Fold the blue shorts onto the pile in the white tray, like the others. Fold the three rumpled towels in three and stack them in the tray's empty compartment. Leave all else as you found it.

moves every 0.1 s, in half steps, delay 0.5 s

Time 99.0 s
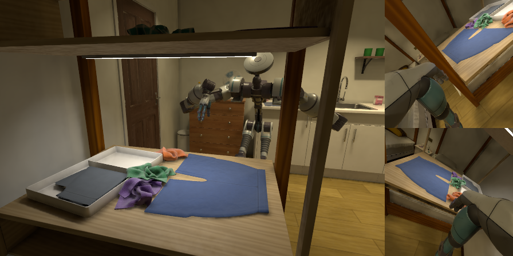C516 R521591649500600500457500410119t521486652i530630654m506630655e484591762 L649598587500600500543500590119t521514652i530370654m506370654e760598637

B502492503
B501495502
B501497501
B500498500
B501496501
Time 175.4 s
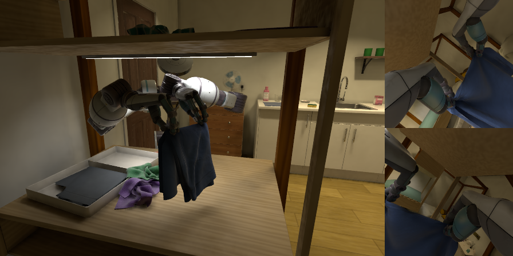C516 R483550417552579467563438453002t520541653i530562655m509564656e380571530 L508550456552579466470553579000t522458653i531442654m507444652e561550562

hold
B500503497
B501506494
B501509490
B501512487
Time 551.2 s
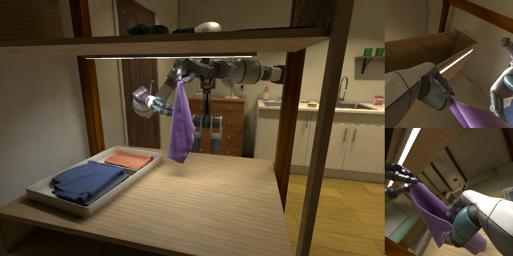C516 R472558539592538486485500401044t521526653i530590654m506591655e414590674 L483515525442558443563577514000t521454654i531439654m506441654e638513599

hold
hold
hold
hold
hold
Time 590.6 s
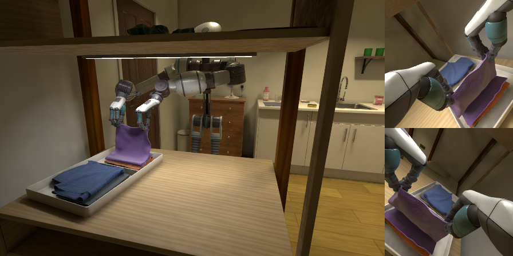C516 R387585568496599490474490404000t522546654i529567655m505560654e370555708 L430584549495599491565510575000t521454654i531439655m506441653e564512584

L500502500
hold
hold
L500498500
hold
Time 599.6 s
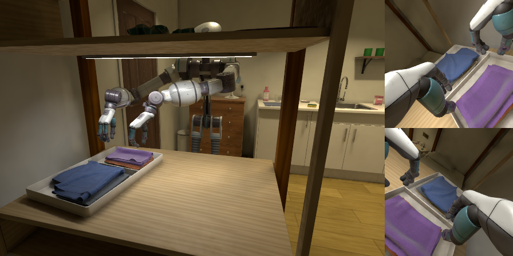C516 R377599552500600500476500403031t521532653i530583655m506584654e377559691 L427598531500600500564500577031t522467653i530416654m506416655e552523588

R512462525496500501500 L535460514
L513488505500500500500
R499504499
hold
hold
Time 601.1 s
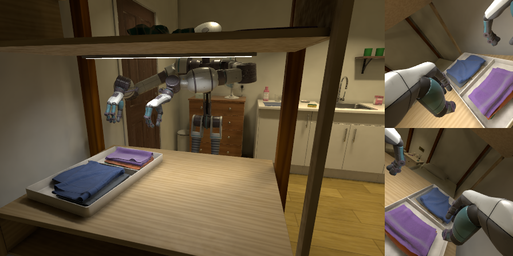C516 R384577565495599488475487404031t521532653i530583655m506584654e369552707 L447576539494599488562513578031t522467653i530416654m506416655e580510583

R564492552500496500500t500489500i500511500m500511500 L589498529500504503500t500511500i500489500m500490500e592494511
R560494551500494500500t500489500i500511500m500511500 L585498528501504501500t500511500i500489500m500489500e590496515
R557500550499494499500t500488500i500511500m500511500 L581502526501504501500t500512500i500489500m500489500e590498518
R556498549499496499500t500488500i500511500m500511500 L580504527501504501500t500512500i500489500m500489500e587498521
R559498549501496499500t500488500i500511500m500511500 L582502527501504501500t500511500i500489500m500489500
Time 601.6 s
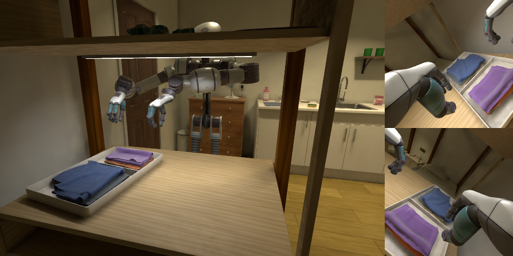C516 R390577570495599486477485404041t521527653i530589655m506589654e368552712 L455576542494599487563514576042t521473653i530411655m506411655e592510584

R560494551501494499500t500489500i500511500m500511500 L585498528t500511500i500489500m500489500
R563496551499494499500t500489500i500510500m500510500 L585500528500504500500t500511500i500490500m500489500
R560496551499496499500t500489500i500510500m500510500e493488522 L584502526500504500500t500511500i500490500m500489500e585494536
R559496549500496500500t500489499i500509500m500511500 L582502527501504501500t500511500i500491500m500490500e585492539
R559496549500494500500t500490499i500507500m500511500 L581500526501504501500t500510499i500493500m500490500e583492543
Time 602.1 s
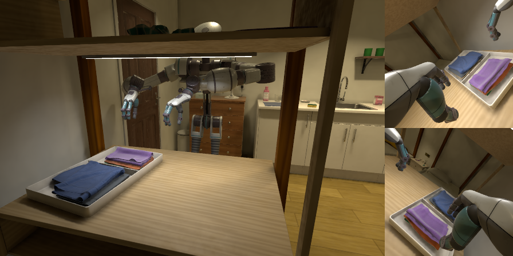C516 R406575584496599484481484403077t521509653i530607655m506607654e366550721 L477576549491599487565516574077t521491653i530393655m506393655e616510589

R560498551501494499500t500493499i500506499m500508500 L582500527501504501500t500507498i500494499m500492499e582496547
R559496549500496497500i500504499 L584498526501504501500t500504499i500496499e581494553
R556496546500496500500 L578500526i500497499m500498500e574494551
R536498530500496500500i500503499 L549502515
L518502505501502499500
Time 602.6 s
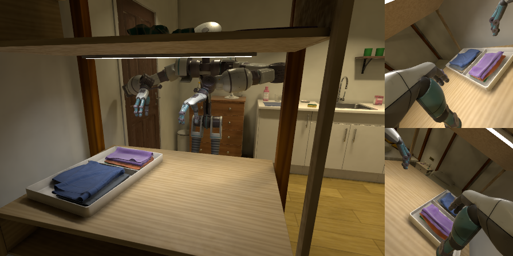C516 R421574595496598483484482403109t521493653i530623655m505622654e365548726 L497576556489598486567517572109t521507653i530377655m506377655e634509597

hold
hold
hold
hold
L501500501
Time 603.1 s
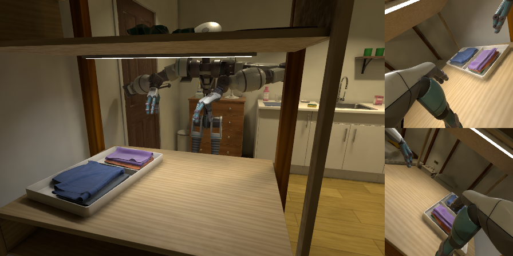C516 R435573608498598482488482402119t521486652i530629654m505630654e365548729 L516576563487598487569518570119t521514652i530370654m506369655e653509609

R501500501 L500502500
hold
hold
L500500500
hold
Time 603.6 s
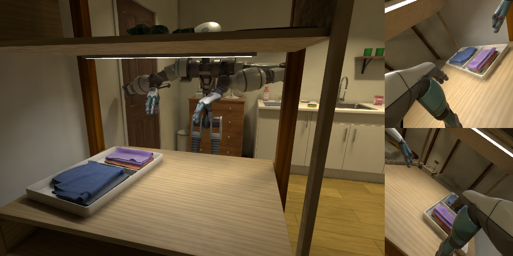C516 R434573607498598482488482402119t521486652i530630654m505630654e365548729 L516576562488598487569517570119t521514652i530370654m506369655e653508609

hold
hold
hold
hold
hold
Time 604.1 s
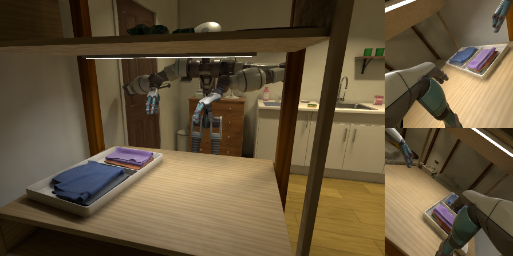C516 R434573607498598482488482402119t521486652i530630654m505630654e365548729 L516576562488598487569517570119t521514652i530370654m506369655e653508609

hold
hold
hold
hold
hold
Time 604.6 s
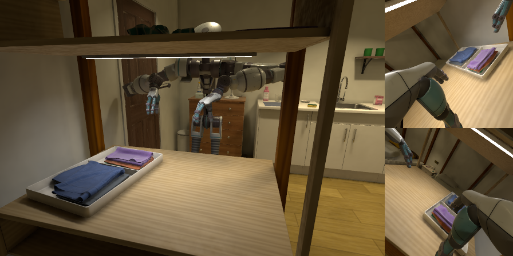C516 R435573607498598482488482402119t521486652i530630654m505630654e365548729 L516576562488598487569517570119t521514652i530370654m506369655e653508609

hold
hold
hold
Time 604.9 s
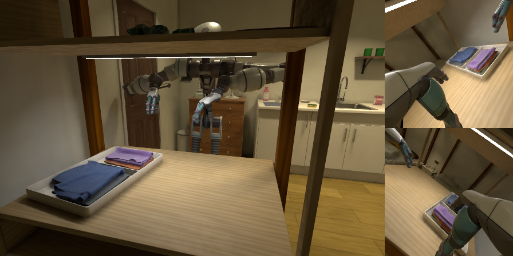C516 R435573607498598482488482402119t521486652i530630654m505630654e365548729 L516576562488598487569517570119t521514652i530370654m506369655e653508609

hold
hold
hold
hold
hold
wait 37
done
